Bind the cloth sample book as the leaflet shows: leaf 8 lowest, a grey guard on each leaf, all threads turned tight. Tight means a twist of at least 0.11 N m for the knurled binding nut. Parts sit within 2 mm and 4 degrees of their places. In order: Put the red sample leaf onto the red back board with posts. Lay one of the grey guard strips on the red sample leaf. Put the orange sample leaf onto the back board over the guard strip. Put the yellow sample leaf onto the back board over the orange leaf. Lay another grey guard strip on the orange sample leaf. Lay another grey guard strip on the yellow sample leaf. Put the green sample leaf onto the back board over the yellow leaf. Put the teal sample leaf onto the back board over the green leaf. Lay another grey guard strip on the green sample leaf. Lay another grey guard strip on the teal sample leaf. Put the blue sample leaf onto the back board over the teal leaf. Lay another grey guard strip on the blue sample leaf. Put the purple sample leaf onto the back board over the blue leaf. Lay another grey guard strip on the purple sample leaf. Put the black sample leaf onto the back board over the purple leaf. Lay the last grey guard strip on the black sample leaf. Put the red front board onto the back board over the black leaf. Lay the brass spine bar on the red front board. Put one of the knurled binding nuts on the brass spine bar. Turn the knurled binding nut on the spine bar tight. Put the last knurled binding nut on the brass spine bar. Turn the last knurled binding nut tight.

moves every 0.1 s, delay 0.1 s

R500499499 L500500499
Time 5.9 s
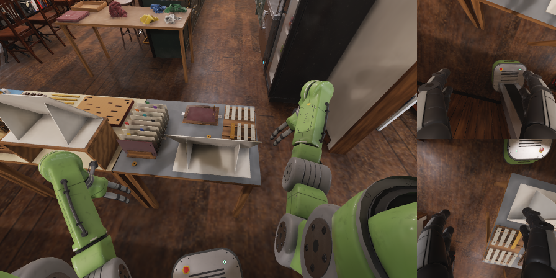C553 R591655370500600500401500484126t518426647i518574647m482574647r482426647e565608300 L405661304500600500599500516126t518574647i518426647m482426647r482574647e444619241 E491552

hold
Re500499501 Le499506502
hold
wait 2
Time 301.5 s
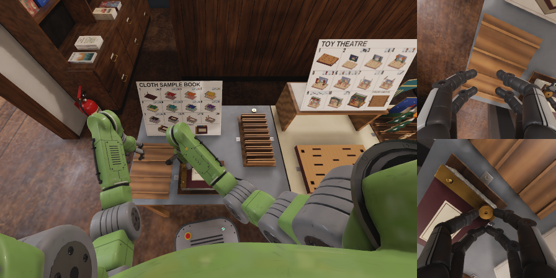C560 R474694331501600500431500573024t518479646i518519646m482505646r482491646e526637275 L416677331500600501595500531034t518525647i518475647m482475647r482525646e442623257 E490560

R501490499t500493501i500509500m500516500r500485501
R502483500t501495501i500506501m500517501
R508477503t501499500i500502500
R516475506500498500500t500502500i500499500m500507500r500496500
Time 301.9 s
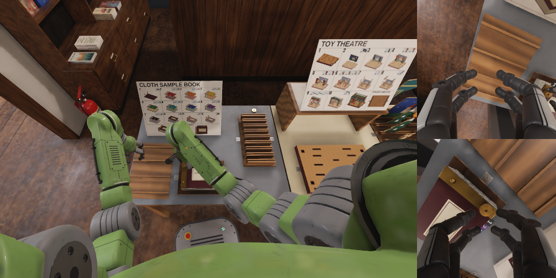C560 R475690331500600500431500573038t518473646i518526647m482521647r482478647e527636275 L416677331500600501595500531034t518525647i518475647m482475647r482525646e442623257 E490560

R530479512500497500500m500503500
R542485517500496500500
R550489519500496500500
R552491518500495499500
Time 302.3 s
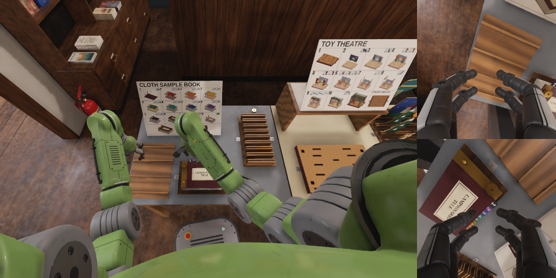C560 R488682337499600500428499570035t518475646i518525646m482525647r482475647e532636274 L416677331500600501595500531034t518525647i518475647m482475647r482525646e442623258 E490560

R554495514500496499500
R555498510500496499500
R555499508500496499500
R555499507500496499500
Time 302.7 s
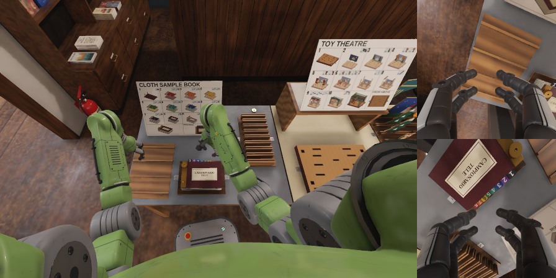C560 R509680342499600500424500565035t518475646i518525646m482525647r482475647e539636272 L416677331500600501595500531034t518525647i518475647m482475647r482525646e441623257 E490560

R556500507500497499500
R556501507500497499500
R556500507500496499500
R556501504500496499500
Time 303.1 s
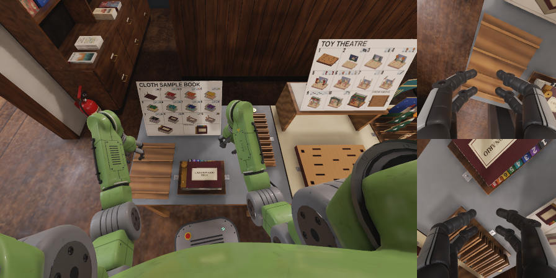C560 R532680345499600500421499561035t518475646i518525646m482525647r482475647e544635271 L416677331500600501595500531034t518525647i518475647m482475647r482525646e441623258 E490560

R556502500500496499500
R556503497500497499500
R556503495500497499500
R555504495500496499500
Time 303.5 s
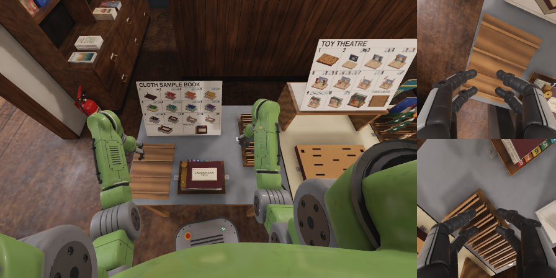C560 R554681345499600500418499557035t518475646i518525646m482525647r482475647e548635270 L416677331500600501595500531034t518525647i518475647m482475647r482525646e441623257 E490560

R555504495500496499500
R556504495500496499500
R556503495500497499500
R553503495500497499500
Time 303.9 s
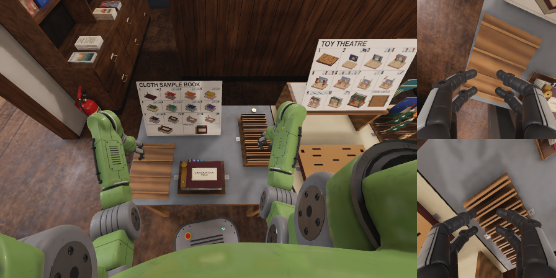C560 R577683344499600500415499553035t518475646i518525646m482525647r482475647e553634273 L416677331500600501595500531034t518525647i518475647m482475647r482525646e441623258 E490560

R544502496500497499500
R531502497500498499500
R516501498
hold
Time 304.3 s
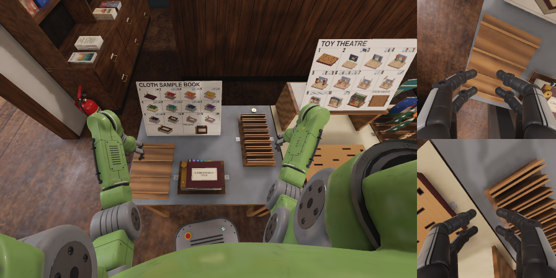C560 R593684342499600500413499550035t518475646i518525646m482525647r482475647e557633275 L416676331499600501595500531034t518525647i518475647m482475647r482525646e441623257 E490560

hold
hold
hold
hold
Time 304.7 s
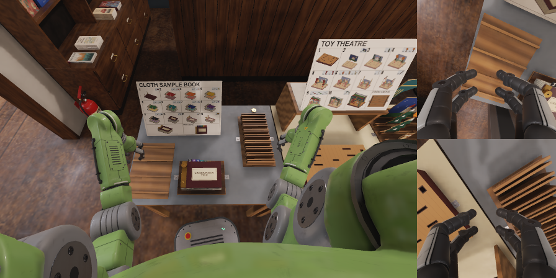C560 R594684342500600500413500550035t518475646i518525646m482525647r482475647e558633275 L416677331500600501595500531034t518525647i518475647m482475647r482525646e441623258 E490560

R499499499
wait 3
B501498505
B504493516
B508486533
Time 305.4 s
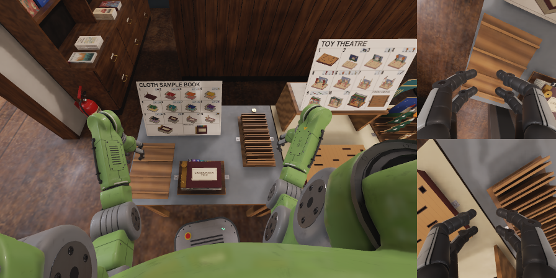C560 R593684342500600500413500550035t518475646i518525646m482525647r482475647e558633276 L416677331500600501595500531034t518525647i518475647m482475647r482525646e442623258 E490560

B513479549
B516474561
B519471569
R501501501 B520470573
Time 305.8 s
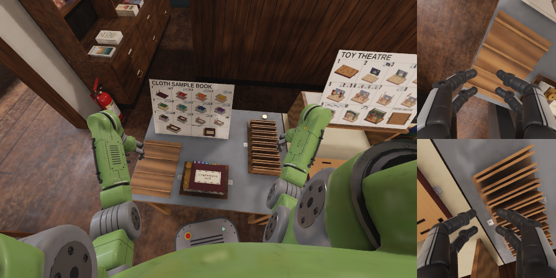C560 R593684343500600500413500550035t518475646i518525646m482525647r482475647e558633279 L416677331500600501595500531034t518525647i518475647m482475647r482525646e442623258 E490560

B520470573
B518472567
B515476558
B511482545
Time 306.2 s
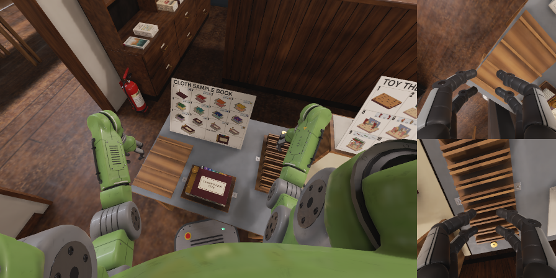C560 R593684342500600500413500550035t518475646i518525646m482525647r482475647e557633277 L416677330499600501595500531034t518525647i518475647m482475647r482525646e441623257 E490560

B507488529
hold
hold
hold
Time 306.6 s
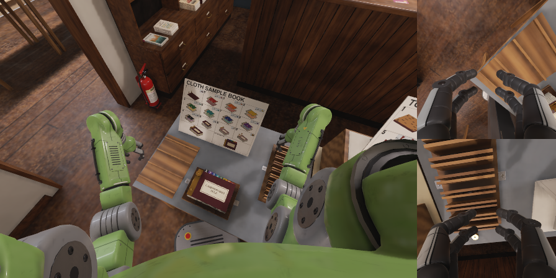C560 R593684342500600499413500550035t518475646i518525646m482525647r482475647e557633274 L416677330499600501595500531034t518525647i518475647m482475647r482525646e440623256 E490560

hold
hold
hold
R507502506501500499500e504506506 Le500505501
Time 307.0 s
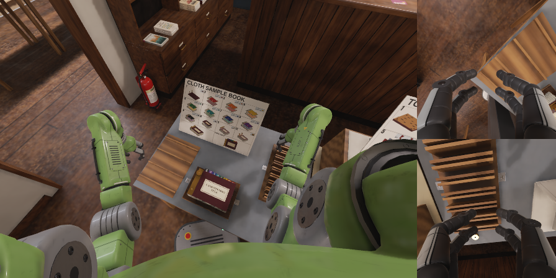C560 R593684343500600500413500550035t518475646i518525646m482525647r482475647e558633276 L416677331500600501595500531034t518525647i518475647m482475647r482525646e441623258 E490560

R515504512503500499500
R524507519504500498500
R530508525505500497500
R533510529506500496500
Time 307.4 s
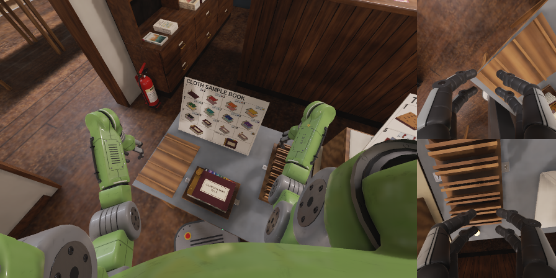C560 R600684349502600503413500550035t518475646i518525646m482525647r482475647e562632281 L416674331499600501595500531034t518525647i518475647m482475647r482525646e441623258 E490560

R533510529507500496500
R531513526506500497500
R527517523505501497500
R522521519505501497500
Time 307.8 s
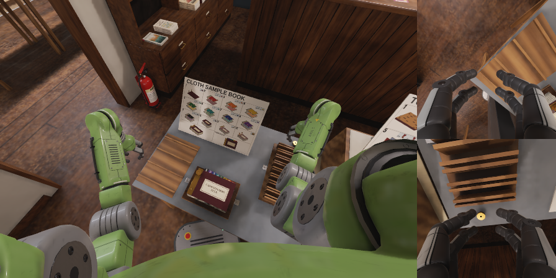C560 R613690360505599510413500550035t518475646i518525646m482525647r482475647e569629290 L416675331499600501595500531034t518525647i518475647m482475647r482525646e441623257 E490560

R518523514
R513520510503500498500
R509515508
R504508503
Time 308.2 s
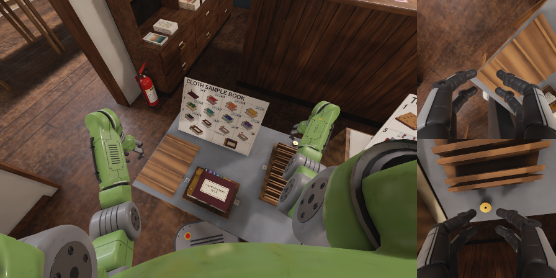C560 R620698366508599514413500550035t518475646i518525646m482525647r482475647e573627294 L416675330499600501595500531034t518525647i518475647m482475647r482525646e441623257 E490560

R501502500
hold
hold
hold
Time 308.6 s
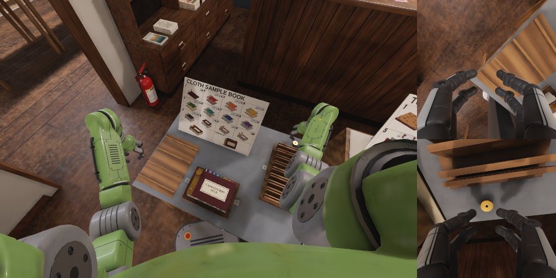C560 R621700367508599514414500550035t518475646i518525646m482525647r482475647e573627294 L416675330499600501595500531034t518525647i518475647m482475647r482525646e441623257 E490560

hold
R499504500
R499508500
R499513500501500500500
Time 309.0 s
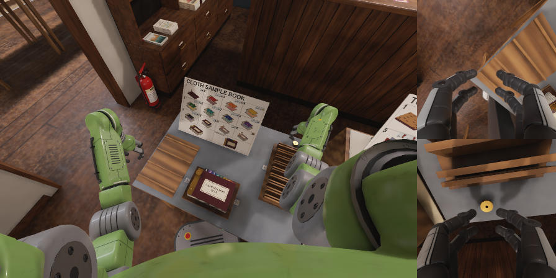C560 R621702367509599514413500550035t518475646i518525646m482525647r482475647e574626295 L416675330499600501595500531034t518525647i518475647m482475647r482525646e441623257 E490560

R500514500
R500512499
R499507499
hold
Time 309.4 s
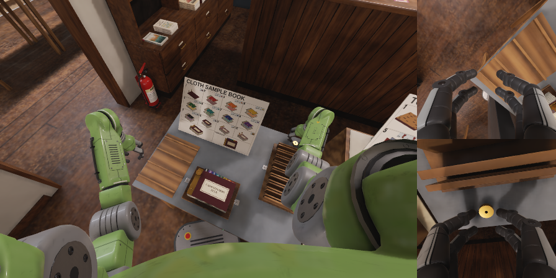C560 R621707368508598515413500550034t518475646i518525646m482525647r482475647e574626296 L416675330499600501595500531034t518525647i518475647m482475647r482525646e441623257 E490560

hold
Rt500502500i500498500m500497500r500503500
Rt500504500i500496500m500495500r500505500
Rm500495500r500505500
Rt500504500i500496500m500495500r500505500
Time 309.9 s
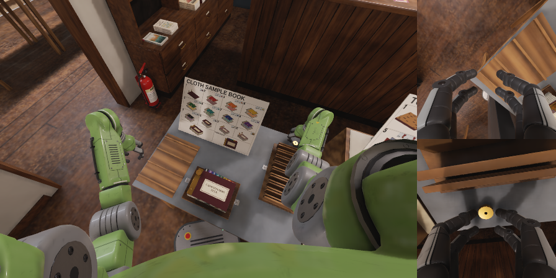C560 R621707368508598515414500550029t518478646i518523646m482521647r482479647e574626296 L416675330499600501595500531034t518525647i518475647m482475647r482525646e441623257 E490560

Rt500504500i500496500m500495500r500505500
R500500499t500504500i500496500m500495500r500505500
Rt500504500i500496500m500495500r500505500
Rt500499500i500501500m500495500r500505500
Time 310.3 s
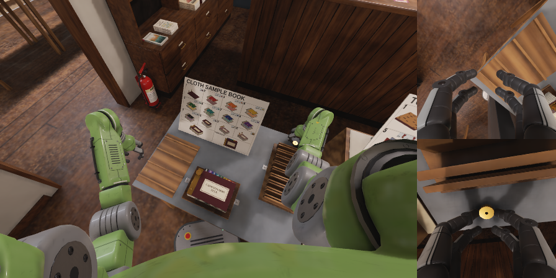C560 R621707368509598515414500550023t518481647i518520646m482515647r482485647e574626296 L416675331499600501595500531034t518525647i518475647m482475647r482525646e441623258 E490560

Rm500495500r500505500
Rm500495500r500505500
Rm500495500r500505500
Rm500495500r500505500
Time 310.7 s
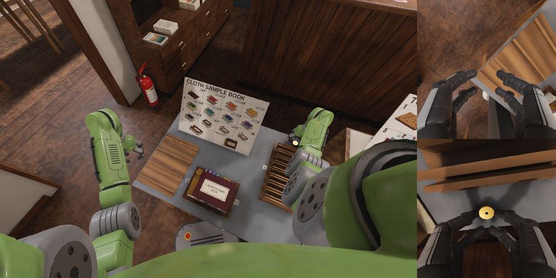C560 R621707368509598515414500550024t518480646i518521646m482510647r482490647e574626296 L416675331499600501595500531034t518525647i518475647m482475647r482525646e441623258 E490560

Rm500495500r500506500
Rt500502499i500497499m500496498r500504498
Rt500506498i500491497m500492495r500508495
Rt500510497i500486495m500487492r500513492
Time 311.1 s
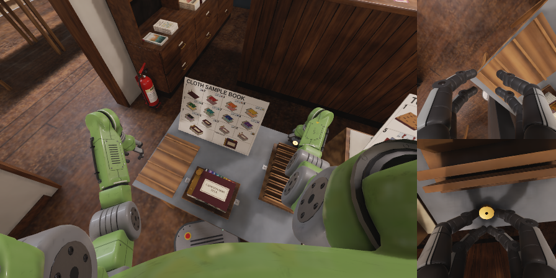C560 R621707368509598515413500550023t518481646i518520646m482506646r482494646e574626296 L416675331499600501595500531034t518525647i518475647m482475647r482525646e441623258 E490560

hold
Ri500488496m500488494
hold
hold
R499493499
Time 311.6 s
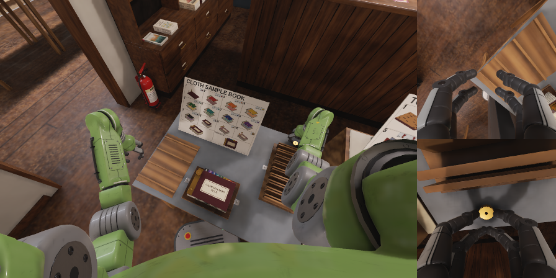C560 R621707368509598515413500550021t518482646i518519645m482506645r482494645e574626296 L416675331499600501595500531034t518525647i518475647m482475647r482525646e441623258 E490560

R499486499500499500500
R497476498500495500500t500507498i500490498m500490496r500510496
R493471495500488500500t500504499i500494499m500494498r500506498
R486466491500477500500i500495499m500495498r500505498
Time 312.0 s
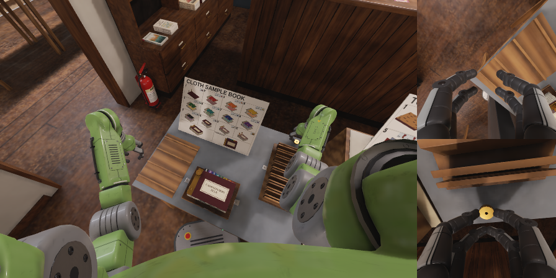C560 R620699367508598516410500543021t518482646i518519646m482506646r482494646e572627293 L416675330499600501595500531034t518525647i518475647m482475647r482525646e441623257 E490560

R479465487500467500500t500505498i500493498m500493497r500507497
R470472482500460500500t500506498i500491497m500491496r500509496
R463481478500457500500t500507497i500490496m500490495r500510495
R457490474499456500500t500508497i500488496m500489495r500511495
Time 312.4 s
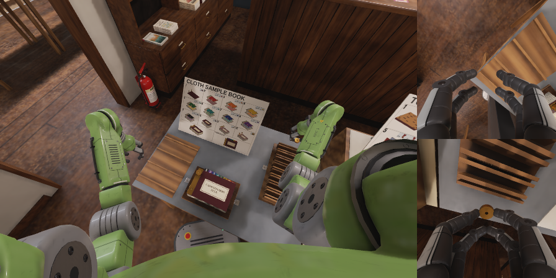C560 R609688361499598518400501493021t518482646i518519646m482506645r482494646e566631285 L416675331499600501595500531034t518525647i518475647m482475647r482525646e441623258 E490560

R454494473499455500500t500509497i500487496m500487494r500513494
R452497472499455501500
R452497471499454501500t500510497
R452497472499454501500i500487495
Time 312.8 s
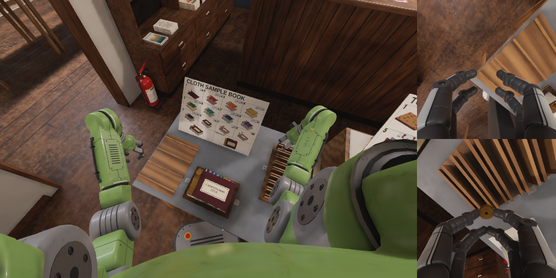C560 R590686350490599514423501436020t518482646i518519646m482506645r482494645e558634275 L416675331499600501595500531034t518525647i518475647m482475647r482525646e441623258 E490560

R451497473499454501500
R451498475500454501500
R449498477500454501500
R448499479499453500500
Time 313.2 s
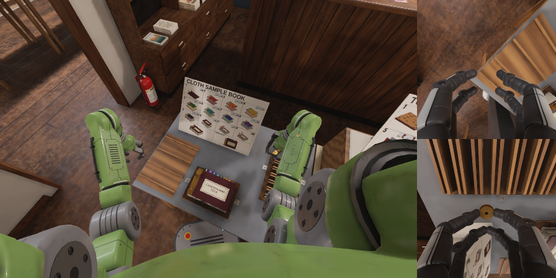C560 R569685340484599505477501403020t518482646i518519646m482506645r482494646e551634266 L416675331499600501595500531034t518525647i518475647m482475647r482525646e441623258 E490560

R448499480499453500500
R448499481499453501500
R448499481500453501500
R448499480500452501500
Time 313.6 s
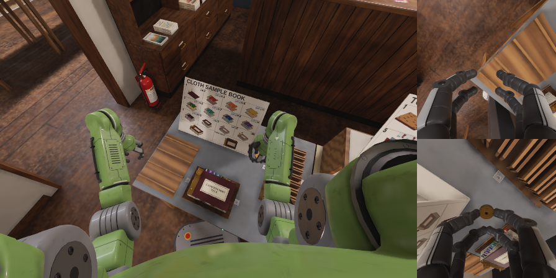C560 R548685332485599493542500409020t518482646i518519646m482506645r482494646e547632260 L416675331499600501595500531034t518525647i518475647m482475647r482525646e441623258 E490560

R449499478499451501500
R452499476499449501500
R455500474500448501500
R456500473500447501500
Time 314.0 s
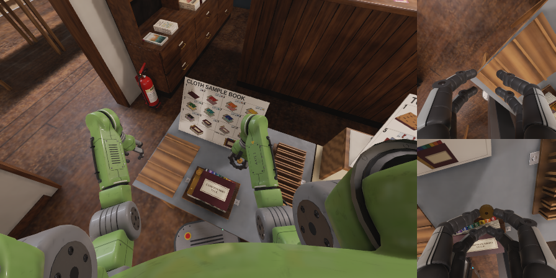C560 R529685323494599485591500459020t518482646i518519646m482506645r482494646e545629256 L416675331499600501595500531034t518525647i518475647m482475647r482525646e441623258 E490560

R457500472499446501500
R457501472499446501500
R459502472500447501500
R461503473500447501500
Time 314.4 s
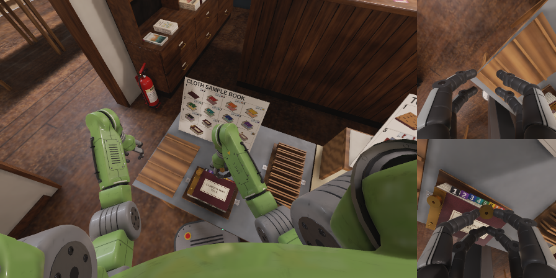C560 R512685312506599484595499532020t518482646i518519646m482506645r482494646e545626254 L416675331499600501595500531034t518525647i518475647m482475647r482525646e441623258 E490560

R465505473499447500500
R466506474499447500500
R468506474499449501500
R474505478500458502500
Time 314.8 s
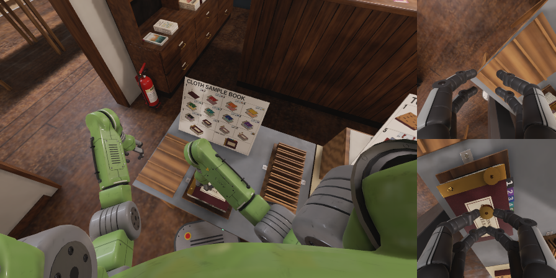C560 R498687302517598492548499588020t518482646i518519646m482506645r482494646e545625255 L416675331499600501595500531034t518525647i518475647m482475647r482525646e441623258 E490560

R481504484500469501500
R490502491500483501500
hold
Rt501506497i500491497m500491496r500509496
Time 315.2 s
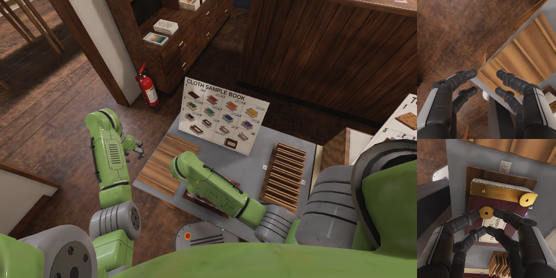C560 R493689298517598497521499598020t518482646i518519646m482506645r482494646e545625255 L416675331500600501595500531034t518525647i518475647m482475647r482525646e441623258 E490560

Rt501504498i499495499m500495498r500505498
hold
Rt500504499
hold
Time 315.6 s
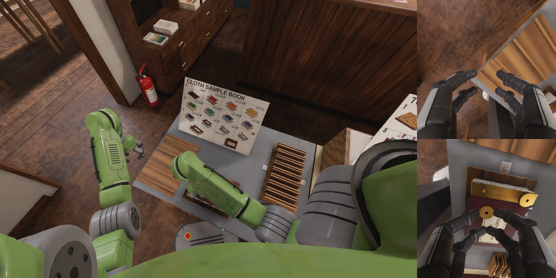C560 R493689298517598497521500598022t519482646i518519646m482506646r482494646e545625254 L416675331500600501595500531034t518525647i518475647m482475647r482525646e441623258 E490560

R501500499
hold
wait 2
R497499499
R492499500
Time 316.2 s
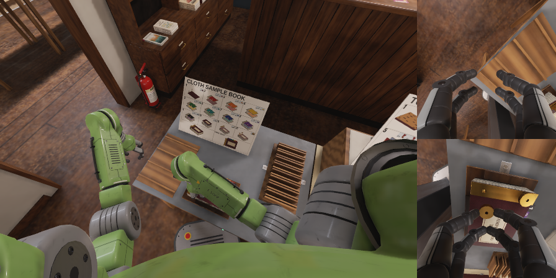C560 R493689298517598497521500598022t519482646i518519646m482506646r482494646e545625255 L416675331500600501595500531034t518525647i518475647m482475647r482525646e441623258 E490560

R487500500
R484500501
R486500501
R490500501
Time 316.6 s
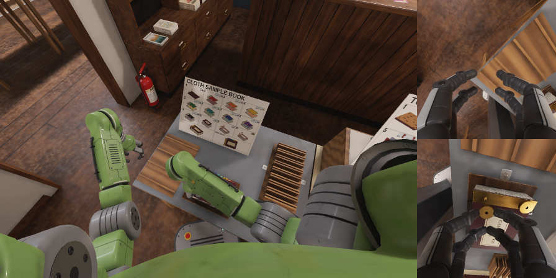C560 R487689298517598497521500598022t519482646i518519646m482506646r482494646e540625257 L416675331500600501595500531034t518525647i518475647m482475647r482525646e441623258 E490560

R495501500
R497502499
R499504499
R500505499
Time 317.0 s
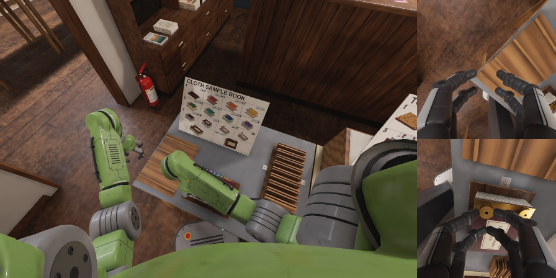C560 R485690298517598497521500598022t519482646i518519646m482506646r482494646e539626258 L416675331500600501595500531034t518525647i518475647m482475647r482525646e441623258 E490560

R501504500
R501503500
hold
hold
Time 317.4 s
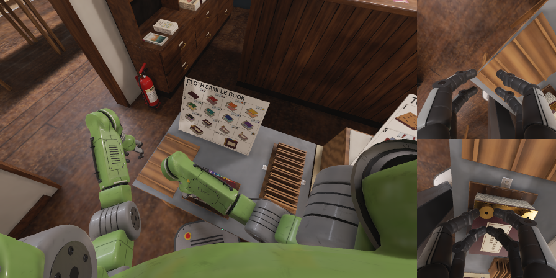C560 R485692298517598497521500598022t519482646i518519646m482506646r482494646e539626258 L416675331500600501595500531034t518525647i518475647m482475647r482525646e441623258 E490560

R501500499
hold
Rt500503499i501496499m500496499r500504499
Rt500501500i500499500m500499500r500501500
Rt500499500i500501500m500501500r500499500
Rt500499500i500501500
Rt500498500i500502500m500502500r500498500
Rt500497500i500503500m500502500r500498500
Rt500494500i500506500m500507500r500493500
Rt500497500i500503500m500513500r500487500
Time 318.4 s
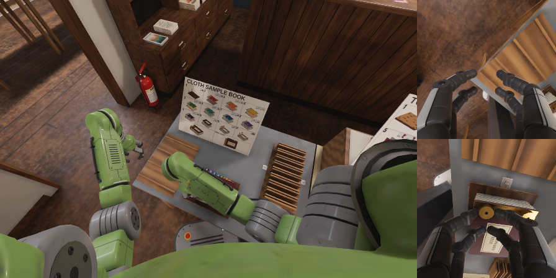C560 R485692298517598497521500598028t519478647i518522647m482509646r482491646e539626258 L416675331500600501595500531034t518525647i518475647m482475647r482525646e441623258 E490560

Rt500499500i500501500m500512500r500488500
Rt500502500i500498500
Rm500504500r500496500
Ri500498500
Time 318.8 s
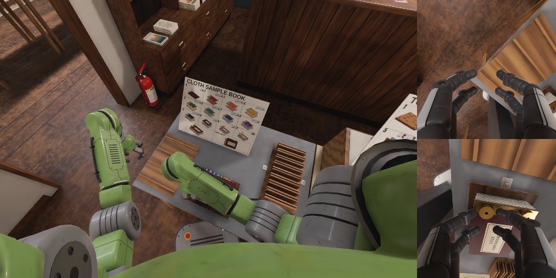C560 R485692298517598497521500598031t519477647i518524647m482521646r482479646e539626258 L416675331500600501595500531034t518525647i518475647m482475647r482525646e441623258 E490560

hold
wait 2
R499500499500498502500
R497500500500496503500
R496500500501494506500
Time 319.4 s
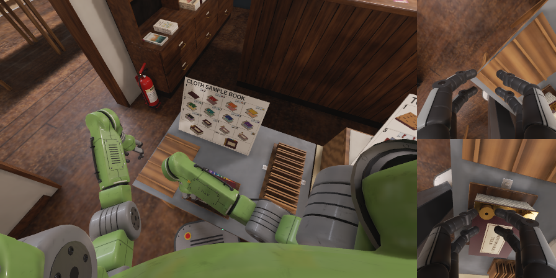C560 R484692298515599497518500598029t519477647i518523647m482522646r482478646e539627258 L416675331500600501595500531034t518525647i518475647m482475647r482525646e441623258 E490560

R495501501501493507500
R495501500501492508500
R495501501501492508500
R496501501501494507500
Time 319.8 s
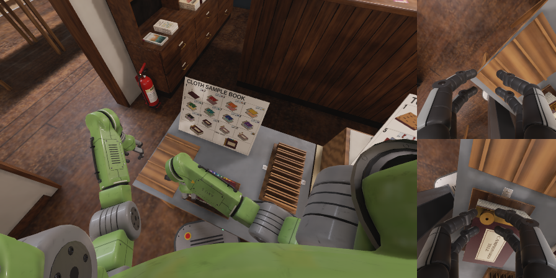C560 R482692299505600500508500600029t519477647i518523647m482522646r482478646e542628256 L416675331500600501595500531034t518525647i518475647m482475647r482525646e441623258 E490560

R497500500500496505500
R499500499500498503500
hold
hold
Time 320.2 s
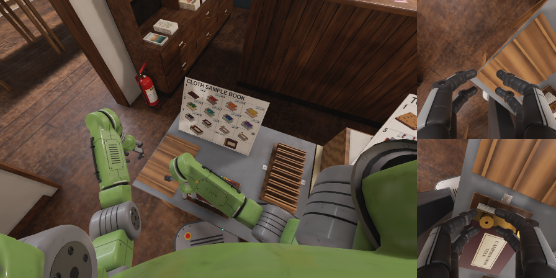C560 R480693299500600500504500600029t519477647i518523647m482522646r482478646e544628255 L416675331500600501595500531034t518525647i518475647m482475647r482525646e441623258 E490560

hold
Rt500505500i500495500m500496500r500504500
hold
R501500499500501500500t500505500i500495500m500496500r500504500
Rt500505500i500495500m500496500r500504500
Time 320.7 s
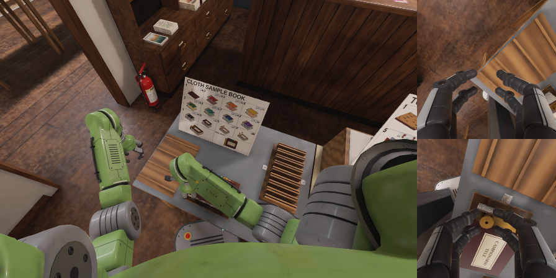C560 R481693299500600500505500600020t519482647i518518647m482519646r482481646e544628255 L416675331500600501595500531034t518525647i518475647m482475647r482525646e441623258 E490560

R500500500500502500500t500505500i500495500m500496500r500504500
R500499500500503500500t500505500i500495500m500496500r500504500
R501499499500504500500t500505500i500495500m500496500r500504500
R501499499500504500500t500505500i500495500m500496500r500504500
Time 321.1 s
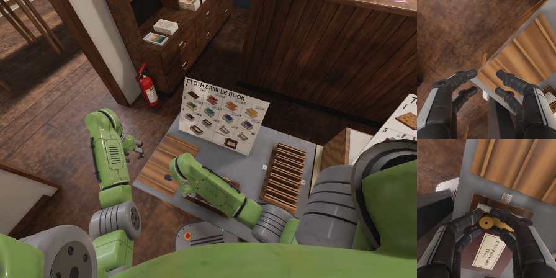C560 R481693299500600500509500600008t519488647i518513647m482514646r482486646e544628255 L416675331500600501595500531034t518525647i518475647m482475647r482525646e441623258 E490560

R501500499500505500500t500505500i500495500m500496500r500504500
R500500499500510500500t500505500i500495500m500496500r500505500
R500500499501529500500t500505500i500494500m500496500r500505500
R501500499501549500500i500500499m500496500r500505500
